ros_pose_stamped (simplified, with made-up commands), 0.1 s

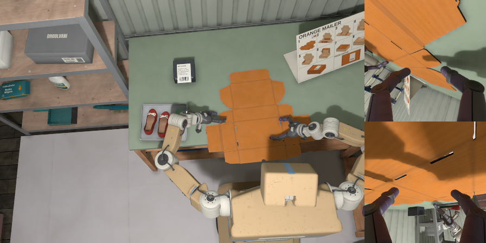R 428 -88 818, 32 62 -72, -84 53 8, 99, tips 0 -59 146, 0 57 147. L 517 203 821, 23 -74 -64, 65 60 -46, 57, tips 0 37 146, 0 -36 147. Base. Camera -107 270 2620, 32 7 -94, -5 -99 -9
right_pose: {position: {x: 0.4279, y: -0.0882, z: 0.8177}, orientation: {x: -0.432, y: 0.820, z: 0.215, w: 0.309}}
right_gripper: {position: 0.0995}
right_thumb: {thumb_x: 0.0000, thumb_y: -0.0587, thumb_z: 0.1459}
right_index: {index_x: 0.0000, index_y: 0.0574, index_z: 0.1467}
left_pose: {position: {x: 0.5166, y: 0.2028, z: 0.8209}, orientation: {x: 0.281, y: 0.860, z: -0.347, w: 0.246}}
left_gripper: {position: 0.0569}
left_thumb: {thumb_x: 0.0000, thumb_y: 0.0375, thumb_z: 0.1462}
left_index: {index_x: 0.0000, index_y: -0.0361, index_z: 0.1467}
base: {forward: 0.0000, left: 0.0000, turn_left: 0.000}

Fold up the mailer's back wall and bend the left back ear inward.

right_pose: {position: {x: 0.4102, y: -0.0472, z: 0.8160}, orientation: {x: -0.445, y: 0.804, z: 0.210, w: 0.333}}
right_gripper: {position: 0.1001}
right_thumb: {thumb_x: 0.0000, thumb_y: -0.0589, thumb_z: 0.1458}
right_index: {index_x: 0.0000, index_y: 0.0579, index_z: 0.1467}
left_pose: {position: {x: 0.5405, y: 0.1892, z: 0.8224}, orientation: {x: 0.258, y: 0.849, z: -0.397, w: 0.236}}
left_gripper: {position: 0.0576}
left_thumb: {thumb_x: 0.0000, thumb_y: 0.0374, thumb_z: 0.1461}
left_index: {index_x: 0.0000, index_y: -0.0368, index_z: 0.1467}
